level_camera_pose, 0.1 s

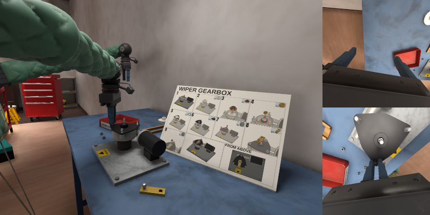R -198 204 632, 0 100 0, -3 0 -100, 12. L -259 60 1186, 0 100 0, 44 0 -90, 110. Camera 1183, 1 22 98, 100 -3 0
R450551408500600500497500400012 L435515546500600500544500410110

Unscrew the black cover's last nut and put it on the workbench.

R450551408500600500541500409007
